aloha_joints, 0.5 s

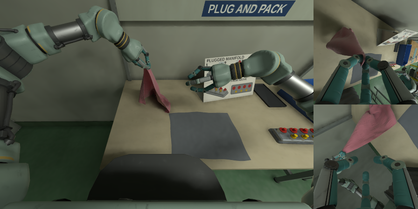R joints 69 60 -56 113 -89 64 18, 507 -155 298, 29 80 -53, -90 5 -42, 44, tips 0 -30 146, 26 15 147, -26 15 146. L joints 105 32 -93 88 -93 67 -8, 614 45 323, 32 -53 -79, 60 -53 60, 0, tips 0 4 148, 9 -6 148, -6 -4 148. Torso joints 390. Base. Head 0 48. Camera 105 -1 602, 67 0 -75, 0 -100 0
[1.838, 0.556, -1.625, 1.530, -1.632, 1.173, -0.136, 0.00, 0.000, 0.004, 0.148, 0.009, -0.006, 0.148, -0.006, -0.004, 0.148, 1.213, 1.050, -0.975, 1.965, -1.548, 1.109, 0.314, 0.31, 0.000, -0.030, 0.146, 0.026, 0.015, 0.147, -0.026, 0.015, 0.146, 0.390, 0.000, 0.000, 0.000, 0.001, 0.838]

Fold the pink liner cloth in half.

[2.104, 0.494, -1.688, 1.452, -1.616, 1.490, -0.305, 0.09, 0.000, -0.014, 0.138, -0.012, 0.007, 0.135, 0.013, 0.008, 0.134, 1.213, 1.050, -0.975, 1.963, -1.548, 1.110, 0.313, 0.31, 0.000, -0.029, 0.146, 0.026, 0.015, 0.147, -0.026, 0.015, 0.146, 0.390, 0.000, 0.000, 0.000, 0.000, 0.838]
